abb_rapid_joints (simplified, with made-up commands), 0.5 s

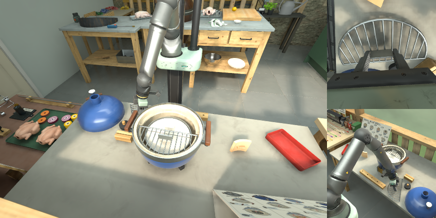R joints -13 51 -21 111 17 12 44, 536 -88 31, 13 -22 -97, 87 49 0, 54. Torso joints 582. Base. Camera 1109 231 644, -70 -21 -68, -25 97 -4
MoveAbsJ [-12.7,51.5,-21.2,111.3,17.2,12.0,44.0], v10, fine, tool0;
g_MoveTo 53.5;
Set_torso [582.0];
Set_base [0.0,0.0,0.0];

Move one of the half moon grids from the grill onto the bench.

MoveAbsJ [-12.3,52.6,-20.6,110.9,17.4,11.3,44.0], v20, fine, tool0;
g_MoveTo 73.6;
